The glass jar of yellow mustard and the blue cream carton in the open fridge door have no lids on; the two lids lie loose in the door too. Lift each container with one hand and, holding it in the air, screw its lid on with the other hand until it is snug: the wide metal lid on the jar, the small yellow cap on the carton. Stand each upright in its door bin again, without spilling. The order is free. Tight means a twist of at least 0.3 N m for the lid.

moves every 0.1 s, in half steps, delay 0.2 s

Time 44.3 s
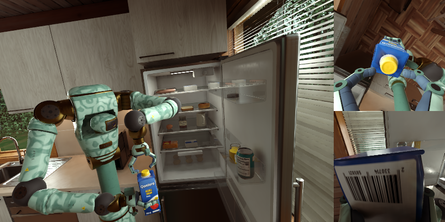C512 R479595368600499508492500600040t500472596i500523596e376577367 L473573369504599491413499451036t500523585i500477585e502531428

hold
L499502503
hold
hold
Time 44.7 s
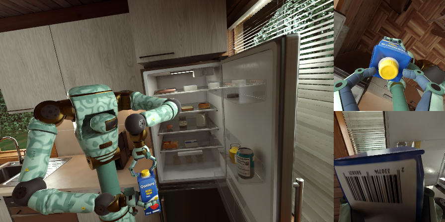C512 R479595368600499508492500600040t500472596i500523596e376577367 L473575369504599491413499451036t500523585i500477585e501532428

L501500502t500496500i500505500
L503502501
L501502502i500505500
Lt500498500i500505500
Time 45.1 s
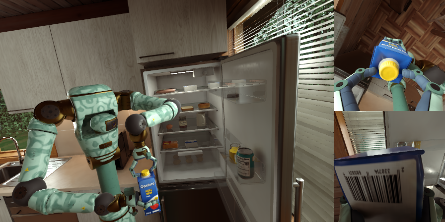C512 R479595368600499508492500600040t500472596i500523596e376577367 L474575369504599491413499451030t500521585i500480585e501532428

Lt500498500i500505500
Lt500498500i500505500
Lt500498498i500506497
Lt500491495i500516490
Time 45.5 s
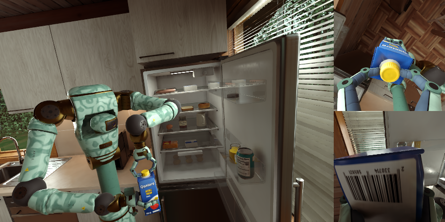C512 R479595368600499508492500600040t500472596i500523596e376577367 L474575369504599491413499451024t500519585i500484586e501532428

Lt500484490i500523481
Lt500483489i500524479
L499498503501506497500t500481488i500525478
L499498503502540495500i500526478e501486497
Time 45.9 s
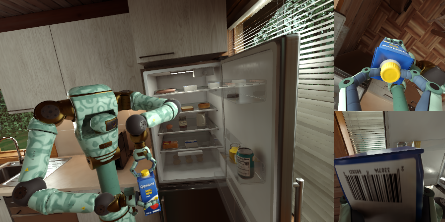C512 R479595368600499508492500600040t500472596i500523596e376577367 L474575369504599491413499451022t500518584i500485584e501532428

L499498503504576492500
L499498503504592492500
L499500503504588492500
L499500503502556495500
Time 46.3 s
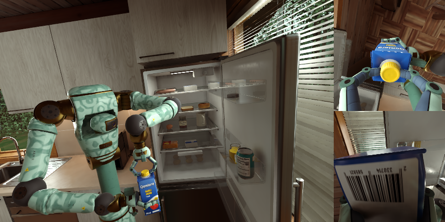C512 R479595368600499508492500600040t500472596i500522596e376577367 L474575369505599491400504494022t500518585i500485585e501530428

L499498503501522497500
hold
hold
L499498503501518497500
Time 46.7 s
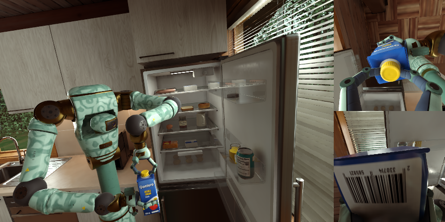C512 R479595368600499507493500600040t500472596i500522596e375578367 L474575369505599491402506518022t500518585i500485585e501529428

L499498503501532497500
L499498503501524497500
hold
Lt500481486i500527476
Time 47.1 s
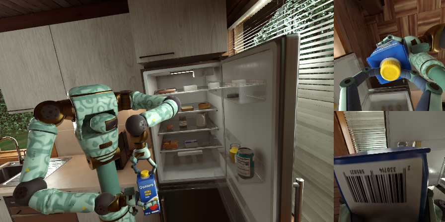C512 R479595368600499507493500600039t500472596i500522596e375578367 L474575369505599491405507532021t500517585i500485585e501529428

hold
Lt500485490i500523483
Lt500494497i500510496
Lt500501500i500499500
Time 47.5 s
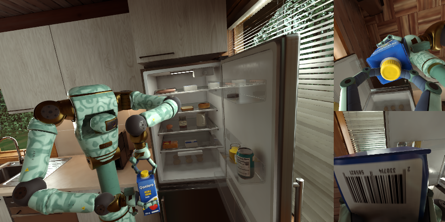C512 R479595368600500508492500600039t500472596i500522596e375577367 L474575369505599491406508532021t500517585i500485585e501529428

Lt500503500i500497500
Lt500505500i500495500
Lt500508500i500491499
Lt500506500i500493499
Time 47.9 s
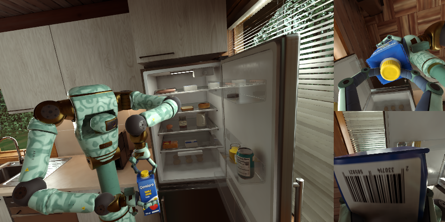C512 R479595368600499508492500600039t500472596i500522596e376577367 L474575368505599491406508533027t500521585i500483586e501529428

Lt500501499i500496499
Lt500498499
Li500501500
hold
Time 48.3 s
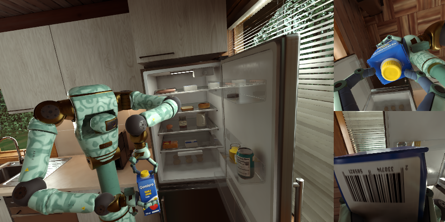C512 R479595368600499508492500600039t500472596i500522596e376577367 L474575368505599491406508533038t500525584i500477585e501529428

hold
L499500503498498501500
L499498503499482503500
L497498503499462504500
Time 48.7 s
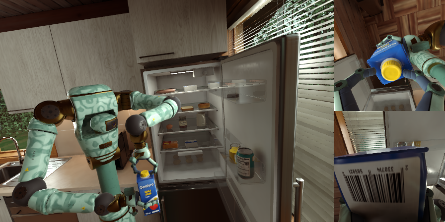C512 R479595368600499508492500600039t500472596i500522596e376577367 L474575368505599491406508532036t500524584i500477585e501529428

L497498503499450504500e499498496
L498498501500442506500
L498496501500440506500
L497496503500440506500
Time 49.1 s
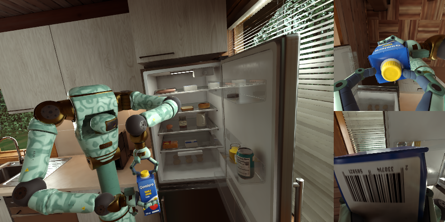C512 R479595368600499508492500600039t500472596i500522596e375578367 L474575368504600492400504498036t500524584i500477585e501529428

L497496503499446504500
L499498503499454504500
L499498503499472503500
hold
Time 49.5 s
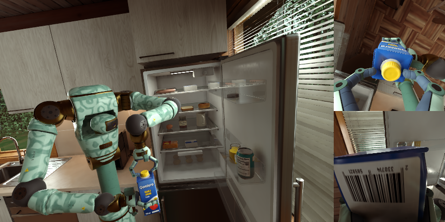C512 R479595368600499508492500600039t500472596i500522596e375578367 L474575368503600494409500459036t500524584i500477585e501531427

hold
L496502501t500496500i500505500
L496504501
Li500505500
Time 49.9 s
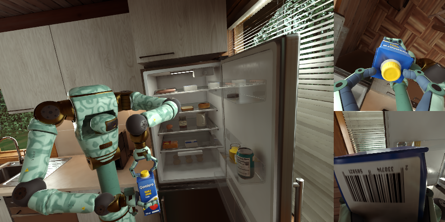C512 R479595368600499508492500600039t500472596i500522596e375578367 L474575368503600494411500455034t500523584i500478585e501531427

Lt500498500i500505500
Lt500498500i500505500
Lt500497500i500505500
Lt500498499i500506497
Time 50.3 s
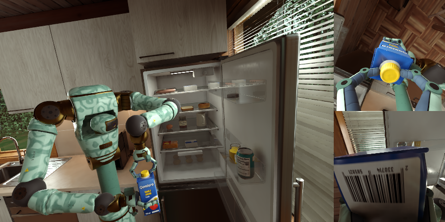C512 R479595368600499508492500600039t500472596i500522596e375578367 L474576368503600494411500455025t500519584i500484585e501531427

Lt500491495i500516490
Lt500484490i500523481
Lt500483489i500524479
L499498503500504500500t500481488i500525478
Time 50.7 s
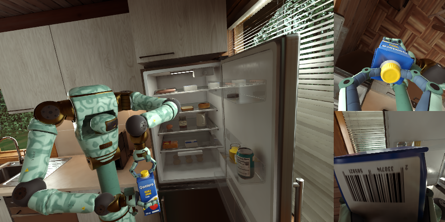C512 R479595368600499508492500600039t500472596i500522596e375578367 L474576368503600494410500455023t500518584i500485584e501531427

L499498503499524498500i500526478
L498498501501544497500
L498498501501554497500
Rt500520496i500475491 L499500503501552496500
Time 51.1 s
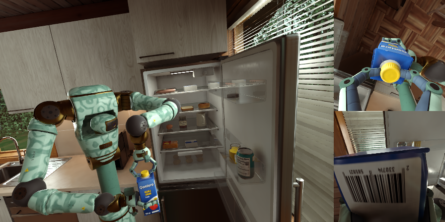C512 R479595368600499508492500600039t500472596i500522596e375578367 L474576368503600494404501471022t500518585i500485585e501531427

L499500504501534497500e499492496
hold
L497500503
L497500503
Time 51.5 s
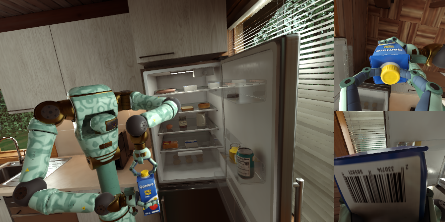C512 R479595368600499507493500600039t500472596i500522596e376577367 L474575368502600494400502495022t500518585i500486585e501530427

Lt500485490i500521485
Lt500494497i500509496
Lt500501500i500499500
Lt500503500i500497500
